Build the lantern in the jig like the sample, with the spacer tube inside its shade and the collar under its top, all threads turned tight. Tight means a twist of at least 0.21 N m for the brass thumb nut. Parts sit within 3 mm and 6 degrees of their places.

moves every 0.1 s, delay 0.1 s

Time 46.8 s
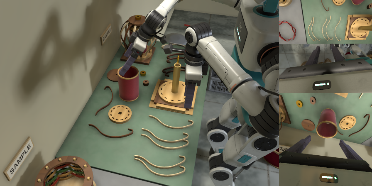C543 R479694505450587507487500401128e554626563 L540673425500600500513500599049e578626363

hold
hold
R500500500
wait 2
R500494500
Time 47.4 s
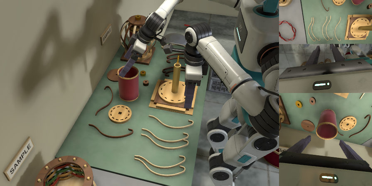C543 R479695505450587507487500401128e554627563 L540673425500600500513500599049e578626363

R500490500
R500497500
R500508501
R500509500
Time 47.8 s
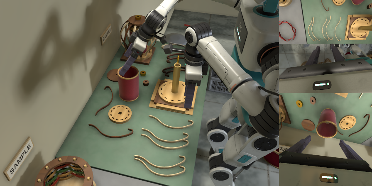C543 R479694505450587507487500401128e554627563 L540673425500600500513500599049e578626363

R500503500
hold
hold
hold
R500494500
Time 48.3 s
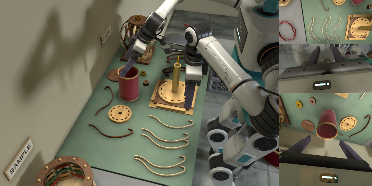C543 R479696505450587507487500401128e554627563 L540673425500600500513500599049e578626363

R500490500
R500497500
R500508500e500500499
R500509500
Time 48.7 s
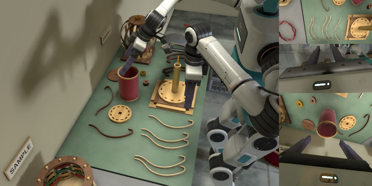C543 R479694505450587507487500401128e554626563 L540673425500600500513500599049e578626363

hold
R500500500
hold
hold
R500494500
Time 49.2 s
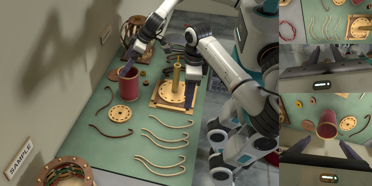C543 R479695505451587507487500401128e554626562 L540673425500600500513500599049e578626363

R500490500
R500497500
R500507500
R500508500
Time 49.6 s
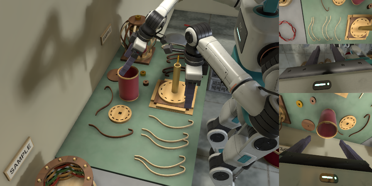C543 R479695505450587507487500401128e554626562 L540673425500600500513500599049e578626363

hold
hold
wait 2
R501510499
R501519499500500500497
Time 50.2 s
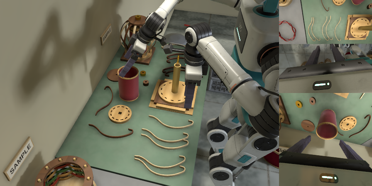C543 R479696505450587507487500401128e554627562 L540673425500600500513500599049e578626363

R501523499500500500496
R501522499
R501522500
R500521500
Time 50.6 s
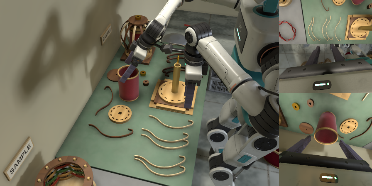C543 R480706505450587507486500401128e553632562 L540673425500600500513500599049e578626363

R500517500
R500512501500500500497
R500507500
R500504500500500500497
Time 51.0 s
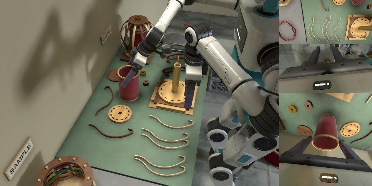C543 R480712505451587507487500401121e553635561 L540673425500600500513500599049e578626363

hold
hold
R500500500500500500497
hold
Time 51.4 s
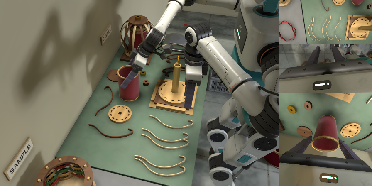C543 R480713505450587507487500401115e553635561 L540673425500600500513500599049e578626363

R500500500500500500497
hold
R500500500500500500497
hold
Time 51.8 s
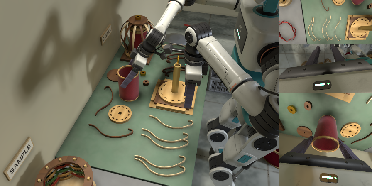C543 R480713505451587507487500401109e553635561 L540673425500600500513500599049e578626363

R500500500500500500497
hold
R500499500500500500497
hold
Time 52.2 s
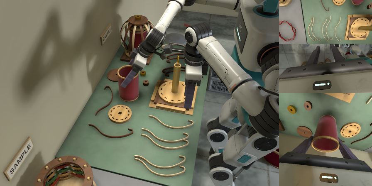C543 R480713505451587507487500401103e553635561 L540673425500600500513500599049e578626363

R500500500500500500497
hold
R500500500500500500497
hold
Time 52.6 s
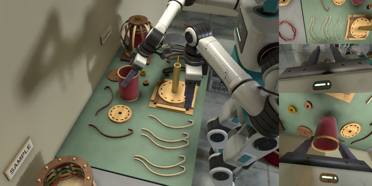C543 R480713505451587507487500401097e553635561 L540673425500600500513500599049e578626363

R500500500500500500497
hold
R500498500 L498501502500500500507
R500487500 L489507507501502501500
R499473500 L479514514501505503517
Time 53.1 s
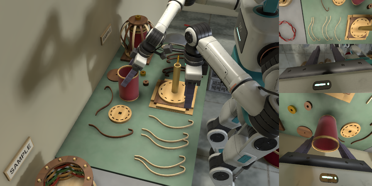C543 R480712505451587507487500401096e553634562 L539674426499600500514500599049e576626364

R500460500 L469521521502507505500e482497512
R500451500 L462526526502508506528e478497515
R500447500 L459527528503508506500e476500517
R500447500 L459527528503509507510
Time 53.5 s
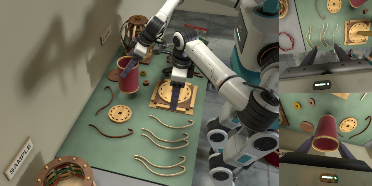C543 R480693505450587507487500401096e555624562 L525684436493600503524499597077e567625371

R501447500 L458527528503509507500
R504447500 L458527528503509507511
R511449499 L458527529503509507500
R519452499 L458527529503509507510
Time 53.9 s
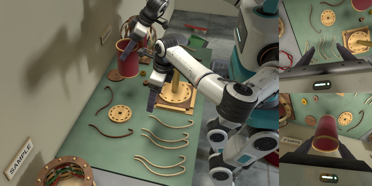C543 R481670505451587507487500401096e558613562 L507696448485599509537497593098e556629380

R528458498 L459527528503508507500e480510522
R536464498 L459527528504508508511e481512523
R543471498 L458526529503509508500e481513526
R547478497 L459527528503509507506
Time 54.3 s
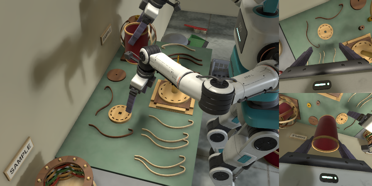C543 R495652504450586507487500401096e564603566 L489708461478596515549497587119e546634392

R549482497 L462530526503508507500
R550483497 L467532522503507507500
R550483497e516481507 L480529514502505505500
R550485497e516481505 L492522506501503503500
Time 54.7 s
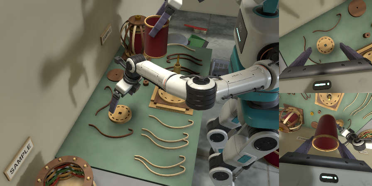C543 R516644503450586507487500401096e571596570 L474721471472593522560499580125e541643402

R547495497e512487504 L497512501
R539506498e508493503
R523514499
R509516499
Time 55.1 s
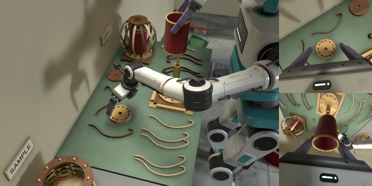C543 R535644501450586507487500401096e575592572 L473726472471593523561500579125e541644402

R502511500
R500505500
hold
hold
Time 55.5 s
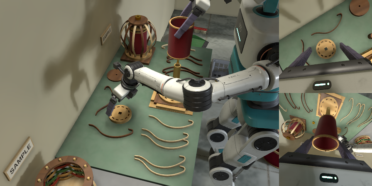C543 R536647502450587507486500401096e574593572 L473726472471593523561500579125e541644402

hold
R501513500 L500509499
R502528500 L501518498
R501539500 L501523499
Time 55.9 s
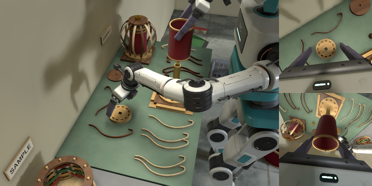C543 R536655501450587507486500401096e572595572 L473731472471593523561500579125e541646402

R500545499 L500521499
R500548500 L500517499
R500548500e488515495 L500513500
R501548500 L500508500
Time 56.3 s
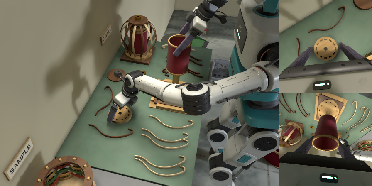C543 R536676501450586507486500401096e567601571 L473737472471593523561500579125e541650403

R501547500
R500547500 L500501500
R500544500
R501535500
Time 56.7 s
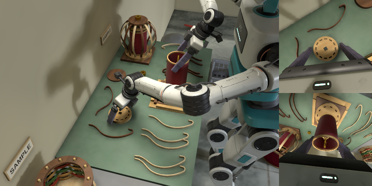C543 R536694501450587507486500401096e561610567 L473738471471593523561500579125e541650404

R501524500
R500516500
R500512500500500500529
R500507501
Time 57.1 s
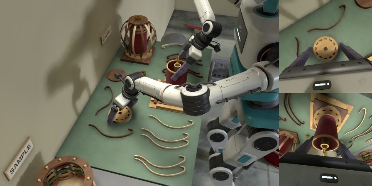C543 R536702501450587507486500401096e558615565 L473738472471593523561500579125e541650404

hold
hold
hold
hold
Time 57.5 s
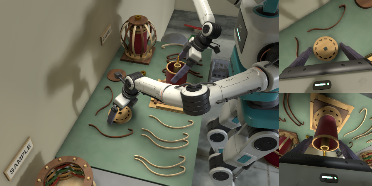C543 R536703502450587507486500401125e558615565 L473738472471593523561500579125e541650404

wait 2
L500500500500500500460
L500500500500500500460
L500500500500500500460
hold
L500500500500500500460
L500500500500500500490
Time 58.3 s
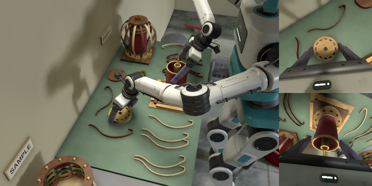C543 R536703502450587507486500401125e558615565 L473738472471593523561500579106e541650404

R500493500 L500493500500500500490
R500480500 L500481500500500500490
R502473506497506499477 L500466500
R506475517492517499500 L500455500
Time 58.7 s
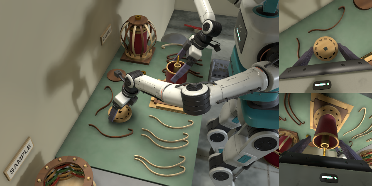C543 R536697502451587507485499401125e560612568 L473733471470593523561500579106e541647402

R509481527487527498460e513492531 L500449500
R512487535483534497460e517496539 L501448500
R513490538481539496460 L505449503
R514491540481540496460 L511451506
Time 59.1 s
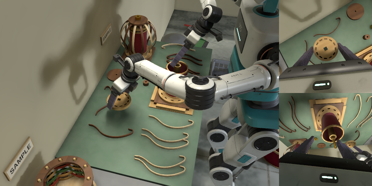C543 R541689514457590507445480419085e567610584 L473710471470593523561500579106e542636399

R514491541482541496460 L519454509
R515492541483542496460 L527459513e506476496
R515491540485542496466 L533465516e506478497
R514490540486542496500 L538470518e506480498
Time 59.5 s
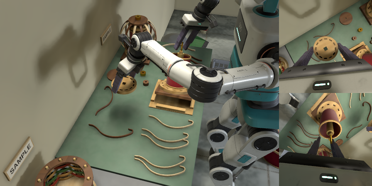C543 R547685532467594506408469475027e581614604 L483691476470593523561500579106e545626397

R514490539487543496500 L540473519
R513490539487543495500e540509529 L541474519
R513490539488543495500e541510526 L541475520
R514490540490543495500e538512521 L541474520
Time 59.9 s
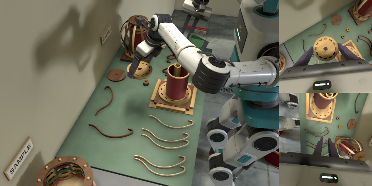C543 R553681549477597504412478542021e599619617 L501679484470593523561500580106e547618398

R514490540492544495500 L540474519
R513490540494544495500 L540474519
R513496538495544495500 L540474519
R513506535495543495500 L541474520
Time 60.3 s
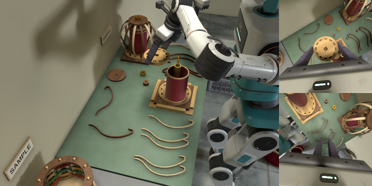C543 R559677567487599503457491590021e614626624 L519667492470593523561500579106e548610404

R511521530496539495500 L541476520e506477517
R508536523497533495500 L540478519e508477518
R505546515498525497500 L531489515e505484515
R503551508499519498500 L517505508
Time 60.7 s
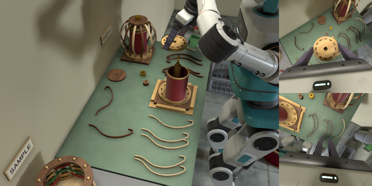C543 R564688578496600501511499599021e623635627 L536657501470593523561500579106e551600411

R502553503499514498500 L507512503
R500553501500511499500
R500551501500510499500
R501549500499509499500e494504499
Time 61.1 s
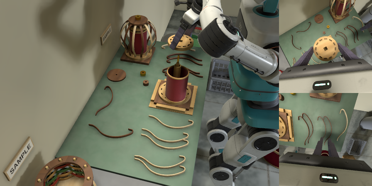C543 R565712580499600501531500595021e623639627 L539661502470593523561500579106e550601412

R500541500500507500500
R500527500500504501500
R500514499500502500500
R500505500500501500500
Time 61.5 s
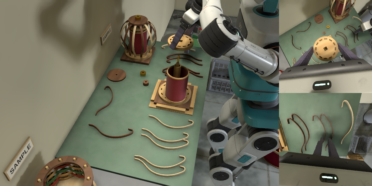C543 R565727580500600500540500592021e620640627 L539661502471593523561500579106e550601412

hold
hold
hold
hold
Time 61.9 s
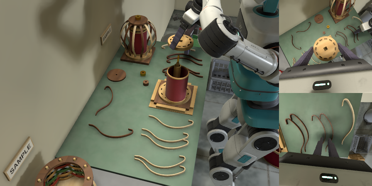C543 R565728580500600500540500592021e620641627 L539661502471593523561500579106e550601412

R500509499 L500511500
R501518499 L499522501
R501521499 L499528501
R501518499 L499529500
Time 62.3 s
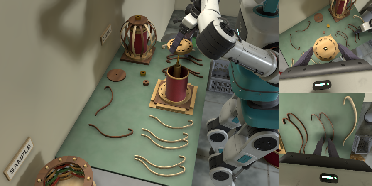C543 R565735580500600500540500592021e618642627 L539670502471593523561500579106e548604412

R501515500 L500527500
R500511500 L500525500
R500506500 L500523500e496506503
L500522500
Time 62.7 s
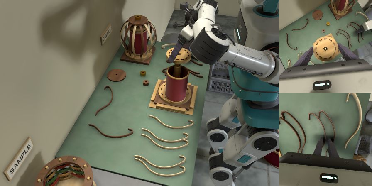C543 R565739579500600500540500592021e616642626 L539680502471593523561500579106e546608413

L500517500
L500512500
L500510499
L500509500
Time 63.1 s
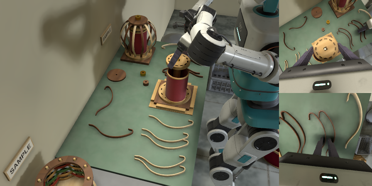C543 R565739580500600500540500592021e616642626 L539686502471593523561500579106e544611414

L500508500
L500507500
L500505500
hold
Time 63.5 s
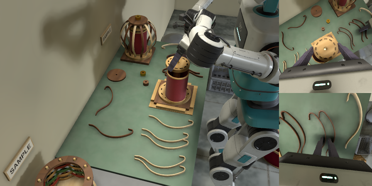C543 R565739579500600500540500592021e616642626 L539689502470593523561500579106e543612415

hold
L501502500500500500522
hold
hold
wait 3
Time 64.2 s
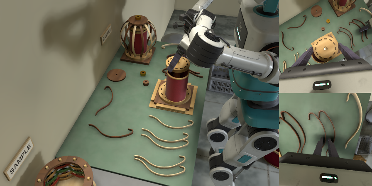C543 R565739580500600500540500592021e616642626 L539690502470593523561500579128e543612415

L500499499501503501500
L501498499502508502500
L501497498503512503500
L502497497503515503500
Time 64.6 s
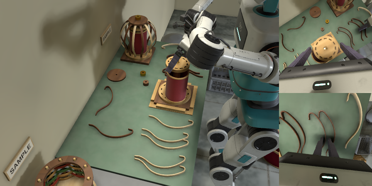C543 R565739580500600500540500592021e616642626 L539689502471592527567500574128e544614410

L503498497504517503500
L503498497504517503500
L502499496505516504500
L502501494506516504500
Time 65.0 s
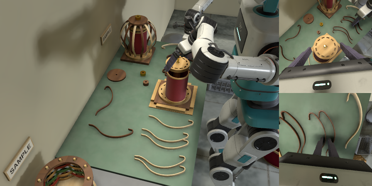C543 R565739580500600500540500592021e616642626 L541688500475588541585500553128e546619399

L501504491507516503500e514517467
L500505490507516503500
L500509491508515503500
L499515493509514503500
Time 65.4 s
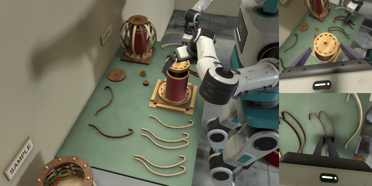C543 R565739579500600500540500592021e616643626 L541690497481582554594500533128e553628384

L498524497510511503500
L496532503509506503500
L496535507508502502500
L496532508506500501500
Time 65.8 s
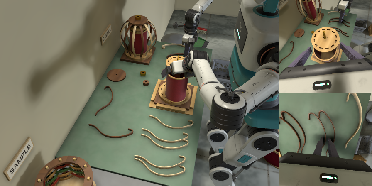C543 R565739580500600500540500592021e616643626 L539703497486572568598500520128e556640378

L497526507503499501500
L499519505501500501500
L499511503
hold
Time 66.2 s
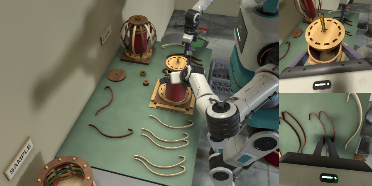C543 R565739580500600500540500592021e616643626 L539712499486569570598500520128e555647379

L500501501
hold
hold
hold
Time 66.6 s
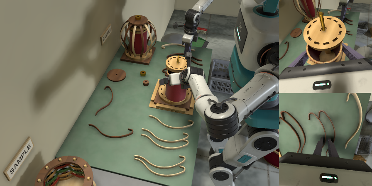C543 R565739580500600500540500592021e616643626 L539712500486570570598500520128e555647379

L500500499500500500497
hold
L500500500
L500500500500500500497
hold
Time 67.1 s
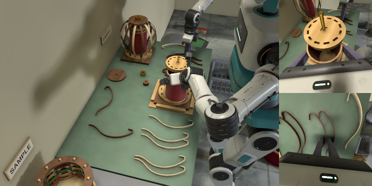C543 R565739580500600500540500592021e616643626 L539712500486570570598500520122e555647379

L500500500500500500497
hold
L500500500500500500497
hold
